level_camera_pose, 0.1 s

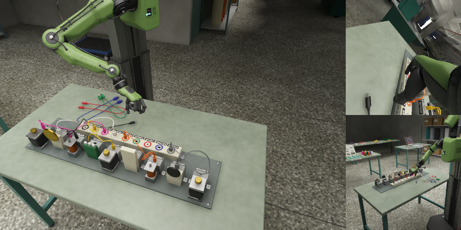R -194 685 803, -2 95 -31, 90 -11 -42, 42, tips 15 4 125, 16 78 110, 6 44 74, -10 40 66. Base. Camera 796, -1 66 75, 100 1 0
R452671451498595469590489458042t500500500i500500500m500500500r500500500 B500500500

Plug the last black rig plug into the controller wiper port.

R448675454502599484581489442033t501508490i501491497r500500501
